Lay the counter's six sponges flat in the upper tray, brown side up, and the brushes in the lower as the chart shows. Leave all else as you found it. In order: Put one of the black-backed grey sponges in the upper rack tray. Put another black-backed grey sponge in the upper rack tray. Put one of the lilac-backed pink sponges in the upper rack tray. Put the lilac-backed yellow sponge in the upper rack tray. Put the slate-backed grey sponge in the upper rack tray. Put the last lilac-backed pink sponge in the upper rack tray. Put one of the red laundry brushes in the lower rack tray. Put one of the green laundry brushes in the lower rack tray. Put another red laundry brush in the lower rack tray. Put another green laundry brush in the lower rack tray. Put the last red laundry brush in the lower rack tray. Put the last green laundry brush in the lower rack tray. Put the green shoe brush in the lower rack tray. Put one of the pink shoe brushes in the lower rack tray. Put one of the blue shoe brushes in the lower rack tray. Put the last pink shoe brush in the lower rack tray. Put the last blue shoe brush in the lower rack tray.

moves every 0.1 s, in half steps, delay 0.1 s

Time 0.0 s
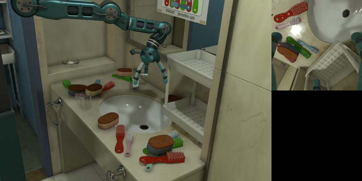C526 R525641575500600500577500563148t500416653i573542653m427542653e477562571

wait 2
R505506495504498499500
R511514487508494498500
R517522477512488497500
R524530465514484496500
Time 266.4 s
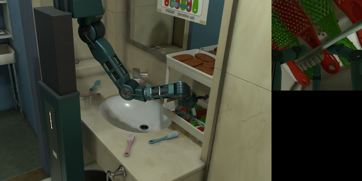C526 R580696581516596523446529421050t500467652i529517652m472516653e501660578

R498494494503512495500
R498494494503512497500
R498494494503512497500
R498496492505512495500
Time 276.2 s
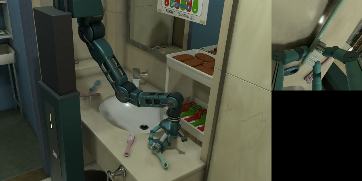C526 R533707527443579478425439476029t500473652i518510651m482510651e497659570

Rt500504499i500498500m501498500
Rt500499500i501500500m499500500
Rt500499500i501501500m499501500
Rt500498500i502501500m498501500
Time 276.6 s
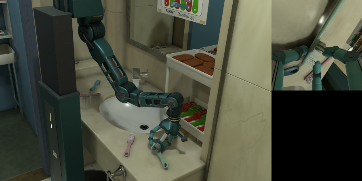C526 R533708527443579478424439475031t500471653i519511651m482510651e497659570

Rt500498499i503502500m497502500
Rt500495500i507504501m493504501
Rt500494500i509505501m490506501
Ri508504502m491505502
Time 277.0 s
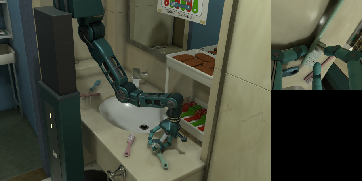C526 R533708527443579478425439475039t500470652i523513651m477513651e497659570

Rt500493501i504502501m496503501
hold
R500500500t500493502
R501498502t500492502
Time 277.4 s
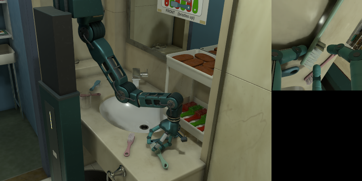C526 R533708527443579478424439475049t500468651i528516652m471517652e497659570

R501496502t500492502
R501496502
R502496499
R504494501
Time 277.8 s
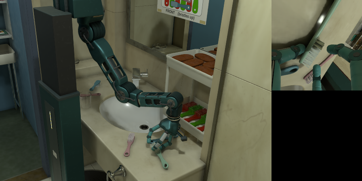C526 R533707527443579478424439475051t500464652i528516652m471517652e497659570

R512494505
R521494509
R525490510t500503499
R523486508t500505499
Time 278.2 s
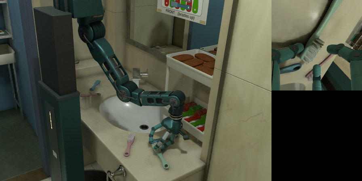C526 R536706528443579479424439475054t500460653i528516652m471517652e499658570

R522480506501500496500t500506499
R517476502506502490500t500504500
R513472494511502480500
R507470486517502471500
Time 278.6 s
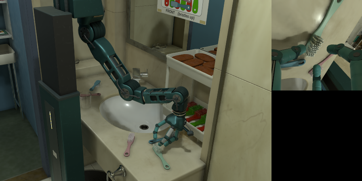C526 R540701529447583481421444474050t500466652i528516652m471517652e501656569

R500470477520500459500
R493472473520500451500
R487474475518500450500
R486478479513500455500
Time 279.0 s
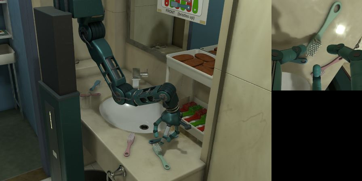C526 R541695524477597494408476469049t500467653i528516652m471517652e494659564

R490484484510500466500
R493490489506500478500
R497494495503500489500
hold
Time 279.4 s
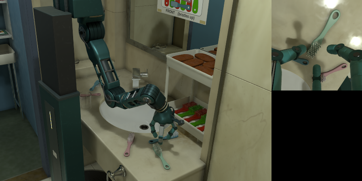C526 R540692521500600500405500468049t500467653i528516652m471517652e485662561

hold
hold
R489512513500502500500t500498500i503502500m498501500
R480528524500504500500
R475542530t500498500i502501500
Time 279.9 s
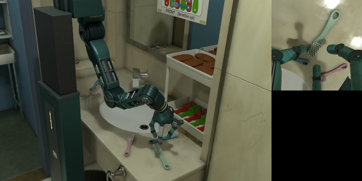C526 R539693522500600500405500468050t500466653i529517652m471517652e483663562

R478548527500502500500
R488552516
R497550503
R500542500
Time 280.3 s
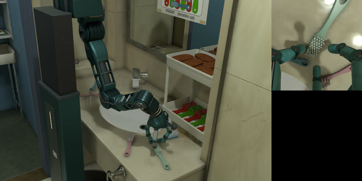C526 R535703528500600500405500470054t500465653i531518652m469518652e477668569

R500532500
R500518500
hold
hold
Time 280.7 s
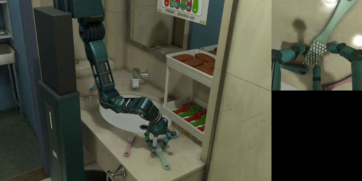C526 R535710527500600500405500470054t500465653i531518652m469518652e476669570

hold
Rt500506500i495497500m505497500
Rt500511500i491495500m509495500
Rt500511500i490494500m510494500
Rt500504499i495497499m505497499
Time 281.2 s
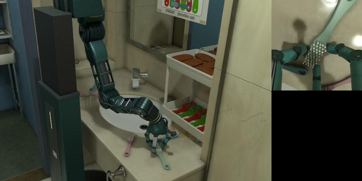C526 R535710527500600500405500470045t500470653i527516652m473515652e476669571

Rt500506497i492495496m509495496
Rt500511495i487493494m513492494
R500488500i489494495
R498468501t500512495
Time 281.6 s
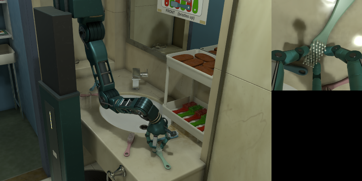C526 R535710527500600500405500470035t500473652i521512651m478513652e476669571

R504444507501500498500m511493495
R513426519506496490500t500512496m511493495
R530424542512490476500
R546436564517486464500i492494497m510492495
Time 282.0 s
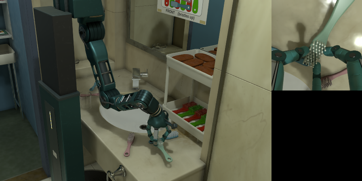C526 R536699529503600502405504469034t500473652i521512651m479512652e478668569

R557450580520482459500i492494497m510492496
R563458589521480461500i492494496m510492495
R566464590516482467500i492494496m510492495
R570470591511484472500i492493496m510491495
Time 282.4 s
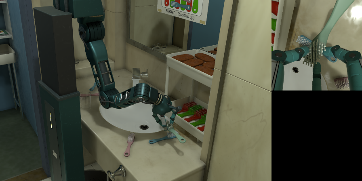C526 R548687546529594517415534460034t500473652i521512651m479512652e477669572

R567478586507488479500i493493496m510491495
R560488577503490489500i493493496m509491495
R548498564501494496500i493493496m509491495
R535506546498496501500i493493497m509491495
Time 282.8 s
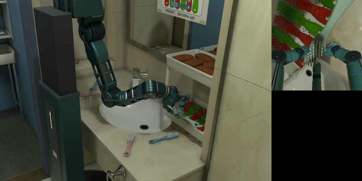C526 R563682565541588525425548454034t500473652i520512651m479512652e480670577

R522506527i493493497m509490495
R509502510i493493497m509490495
Rt500512495i493492496m509490495
Ri493492496m509490495
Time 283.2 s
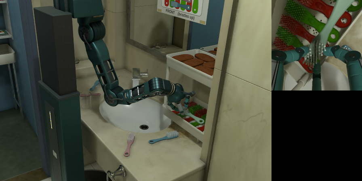C526 R568682572540588525426547452034t500473652i521512651m479512651e482670580

R500500500i494492496m508490495
R506506509499500502500i494492497m508490495
R517516524498500507500i494492497m508490495
R530526544494500510500i494492497m508490495
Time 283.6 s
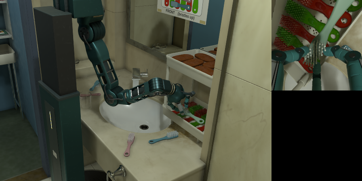C526 R569683572539589525425546452034t500473652i521512651m479512651e482670580

R540536557489502511500i494492497m508489496
R543540561487502512500i494492497m508489496
R538540556488502509500i494492497m508489495
R528534542491502506500i495492497m508489495
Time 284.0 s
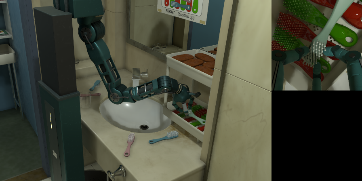C526 R576690583532593518422536450034t500473652i521512651m479512652e487669585

R514526523497502503500i495492497m508489495
R504514507i495492497m508489495
Ri495492497m507489495
R498504501500500500500i495492497m507489496
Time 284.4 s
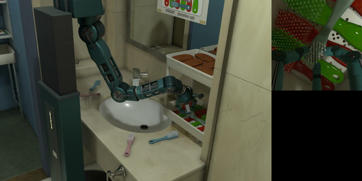C526 R580696589529595514420532450034t500473652i521512651m479512651e489668588

Ri495492497m507489496
Ri496492497m507489496
Rt500506498i498496499m503494498
Rt500501500i500500501m500500501
